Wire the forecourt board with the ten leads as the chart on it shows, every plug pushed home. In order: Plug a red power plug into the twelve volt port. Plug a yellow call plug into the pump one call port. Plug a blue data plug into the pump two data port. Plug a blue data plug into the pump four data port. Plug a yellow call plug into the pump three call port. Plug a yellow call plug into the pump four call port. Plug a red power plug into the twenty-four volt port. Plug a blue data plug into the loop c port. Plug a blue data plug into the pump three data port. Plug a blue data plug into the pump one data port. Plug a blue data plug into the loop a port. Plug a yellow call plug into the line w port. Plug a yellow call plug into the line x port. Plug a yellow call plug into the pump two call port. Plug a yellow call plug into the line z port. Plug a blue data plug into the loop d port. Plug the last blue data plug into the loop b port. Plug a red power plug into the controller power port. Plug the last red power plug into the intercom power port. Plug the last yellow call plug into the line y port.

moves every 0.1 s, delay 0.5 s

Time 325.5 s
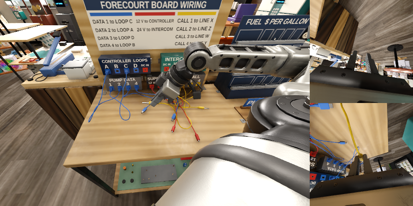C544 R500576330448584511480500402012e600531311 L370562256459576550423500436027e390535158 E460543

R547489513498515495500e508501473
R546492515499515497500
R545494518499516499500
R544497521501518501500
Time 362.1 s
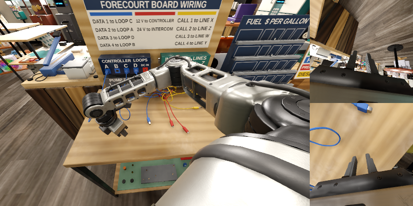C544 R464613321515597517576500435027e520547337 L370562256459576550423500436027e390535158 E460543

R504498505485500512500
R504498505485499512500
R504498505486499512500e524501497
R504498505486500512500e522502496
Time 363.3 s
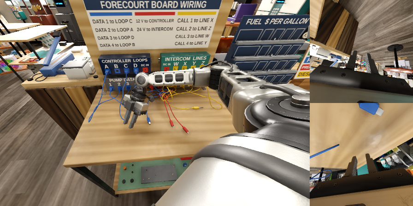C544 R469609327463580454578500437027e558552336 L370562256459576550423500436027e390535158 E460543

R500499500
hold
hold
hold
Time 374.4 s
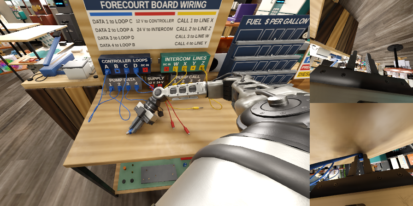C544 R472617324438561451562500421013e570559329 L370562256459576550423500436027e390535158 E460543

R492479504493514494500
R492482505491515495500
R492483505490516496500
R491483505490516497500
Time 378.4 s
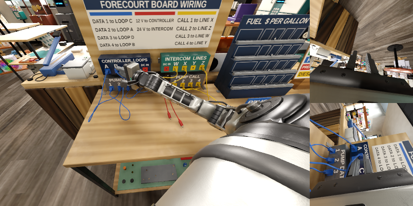C544 R455566379422503562496400499013e562584316 L370561256459576550423500436027e390535158 E460543

hold
hold
hold
hold
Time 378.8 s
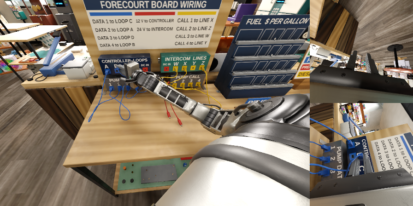C544 R454567385426500567500400500013e556587315 L370562256459576550423500436027e390535158 E460543

R498501500
R497503500
R494508500
R491513501
R488517502
R486519503500500501500
R488516505
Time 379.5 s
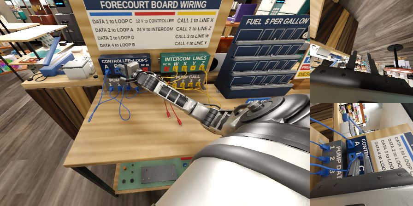C544 R454567385426500567500400500013e556587315 L370562256459576550423500436027e390535158 E460543

R490511506
R492505508
R494502509
R495500509
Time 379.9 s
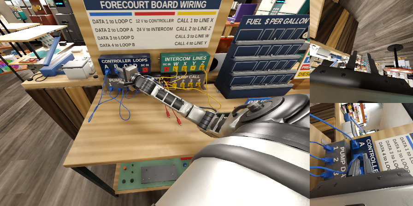C544 R451572386426500567500400500013e553589314 L370562256459576550423500436027e390535158 E460543

R495500514500502500500
R494500518
R494500522500503500500
R494500525
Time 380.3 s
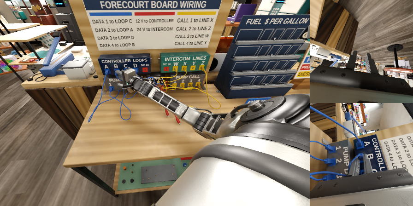C544 R449577389426500567500400500013e549591313 L370562256459576550423500436027e390535158 E460543

R495500526
R496501526
hold
R498500524500505500500
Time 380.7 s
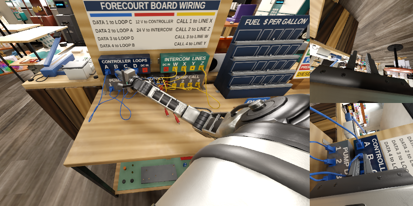C544 R448577390425500566500400500013e548590315 L370561256459576550423500436027e390535159 E460543

hold
R499500521
R499500518500503500500
R500500515
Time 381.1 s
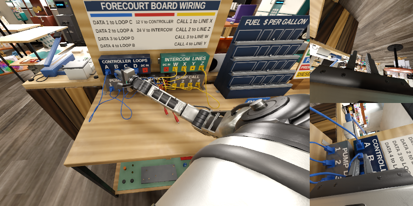C544 R447577392424500566500400500013e547589317 L370561256459576550423500436027e390535159 E460543

R500500512500503501500
hold
hold
hold
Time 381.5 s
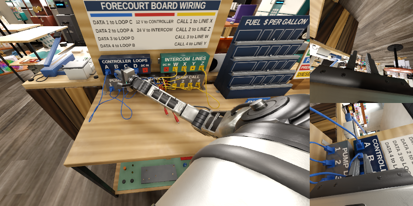C544 R447577391425500566500400500013e547589316 L370561256459576550423500436027e390535159 E460543

hold
R501500506500503500500
R502500501501503500510
R501500500501502500509
hold
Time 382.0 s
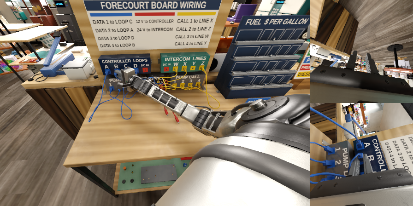C544 R447576391424500565501400501013e548589316 L370562256459576550423500436027e390535159 E460543

R499501497
R499501496
R499501497
hold
R499501499
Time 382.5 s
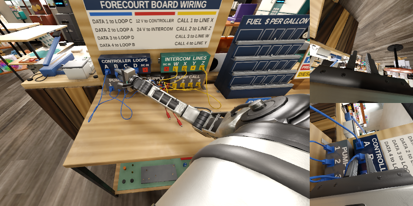C544 R448576390425500566500400500023e548590314 L370562256459576550423500436027e390535158 E460543

R499501499500500500490
R499501500500500500490
R499501500500501500493
R499501500500501499493
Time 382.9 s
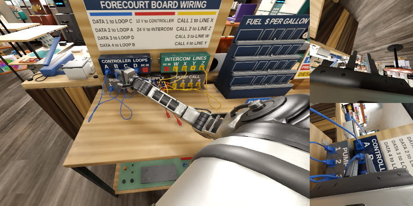C544 R448576389425500567501400500022e548590313 L370562256459576550423500436027e390535158 E460543

R499501500500500499494
R499500500
hold
hold
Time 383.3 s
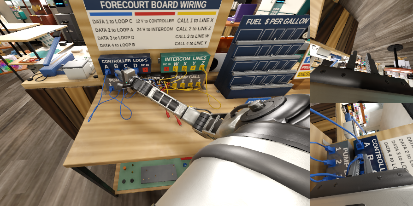C544 R448576389425500567501400500014e548591313 L370562256459576550423500436027e390535158 E460543

hold
hold
hold
R498501501
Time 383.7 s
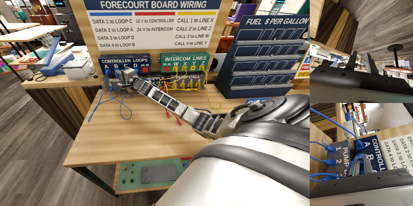C544 R448576389426500567500400500013e548591313 L370562256459576550423500436027e390535158 E460543

R498501504501501500500
R498500507
R499500508500502500500
R499501507
R499501507
hold
R499501507
hold
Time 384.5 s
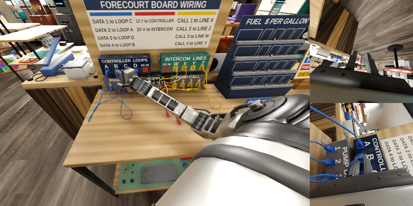C544 R448576391426500568500400500013e547590313 L370562256459576550423500436027e390535158 E460543

R499501504e498499502
R499501501
R499501498500500500500
R499501496500499500500
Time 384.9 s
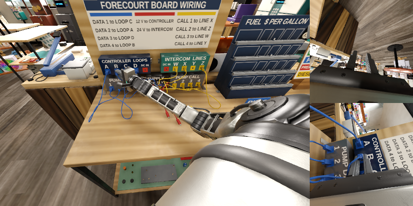C544 R448576391426500568501400500013e547590314 L370562256459576550423500436027e390535158 E460543

R499501496
hold
hold
hold
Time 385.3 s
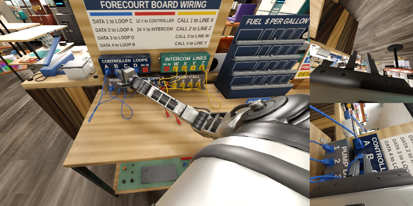C544 R448576391427500568500400500013e547590314 L370562256459576550423500436027e390535158 E460543

R499501500500501500500
R499501499500503500500
R499501499500507499500
R499501499500511499500
R499501499500513499500
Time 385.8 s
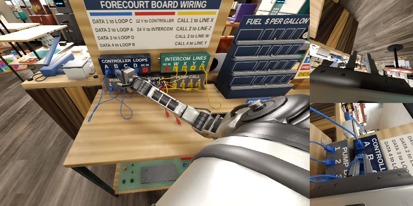C544 R448576390426500567501400500013e548590314 L370562256459576550423500436027e390535158 E460543

R499502499500513500500
R498501500500510500500
R497501500500506500500
R497500500500503500500
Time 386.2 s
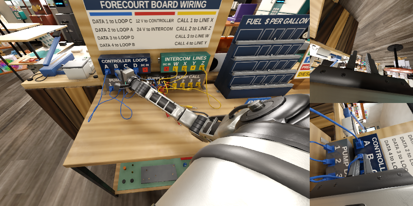C544 R448576390431500572500400500013e545592311 L370561256459576550423500436027e390535158 E460543

hold
hold
R496500500
R495500500
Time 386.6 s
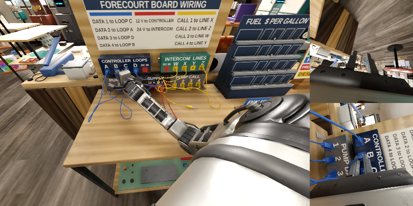C544 R449577390443501583499400500013e534598302 L370561256459576550423500436027e390535158 E460543

R494499499501500501500
R494499499
hold
hold
hold
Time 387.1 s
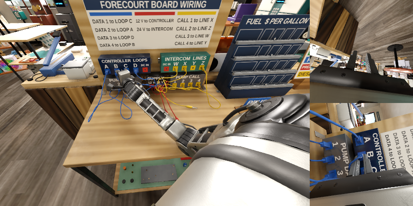C544 R449577390445501583499400500013e532599300 L370561256459576550423500436027e390535158 E460543

R495499498499500501500
hold
R494498498
hold
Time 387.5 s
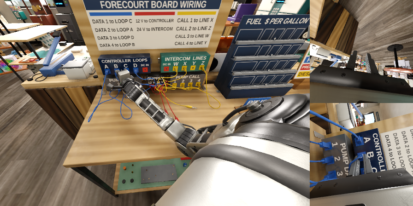C544 R449577391445500584500400499013e531599300 L370561256459576550423500436027e390535158 E460543

hold
hold
R494498497
R494498497501500501500
R494498498
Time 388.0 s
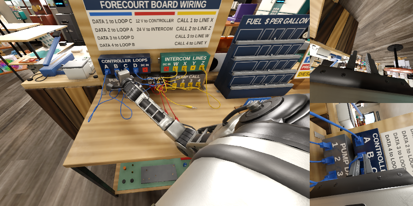C544 R448577390445500584500400500013e531599300 L370561256459576550423500436027e390535158 E460543

R494499500
R494499501
R494498502
R494498502
R494498501
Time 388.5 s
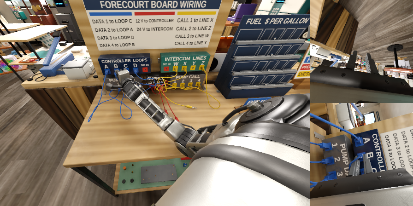C544 R448576390445500584500400500013e530599300 L370561256459576550423500436027e390535158 E460543

R494498501
L499501500
hold
hold
